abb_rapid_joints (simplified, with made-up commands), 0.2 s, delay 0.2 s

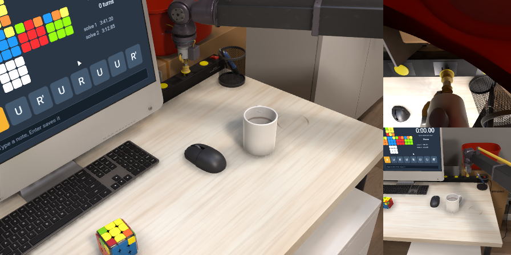R joints -25 88 226 227 0 -87 12, 894 395 48, 0 0 -100, 22 -98 0, 0. Torso joints 519. Camera 50 1211 698, 58 -57 -59, -72 -69 -5
MoveAbsJ [-25.0,87.6,226.3,226.6,0.1,-87.4,12.2], v10, fine, tool0;
g_MoveTo 0.0;
Set_torso [519.3];

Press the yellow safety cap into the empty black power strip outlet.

MoveAbsJ [-25.2,87.3,228.2,228.5,0.1,-87.3,12.4], v40, fine, tool0;
